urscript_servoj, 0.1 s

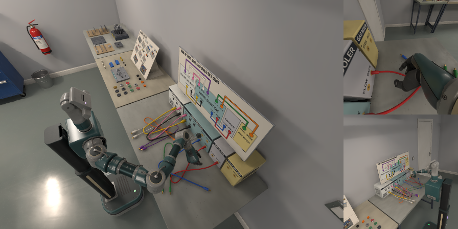R joints 84 53 -90 90 -136 102 -18, 621 -382 966, 54 -17 -83, -41 -91 -8, 19, tips 15 24 124, 15 71 126, 6 43 74, -10 40 66, -22 39 59. Torso joints 682. Base. Camera 222 -699 1979, 32 57 -76, 88 -48 1
servoj([1.4650, 0.9203, -1.5773, 1.5750, -2.3722, 1.7797, -0.3122])
rq_move(206)
set_thumb([0.015, 0.024, 0.124])
set_index([0.015, 0.071, 0.126])
set_middle([0.006, 0.043, 0.074])
set_ring([-0.010, 0.040, 0.066])
set_little([-0.022, 0.039, 0.059])
set_torso([0.682])
set_base([0.000, 0.000, 0.0000])

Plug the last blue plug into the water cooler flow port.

servoj([1.4702, 1.0026, -1.6050, 1.5482, -2.3751, 1.7550, -0.3409])
rq_move(205)
set_thumb([0.015, 0.023, 0.124])
set_index([0.015, 0.070, 0.126])
set_middle([0.006, 0.044, 0.074])
set_ring([-0.010, 0.041, 0.066])
set_torso([0.685])
set_base([0.000, 0.000, 0.0002])
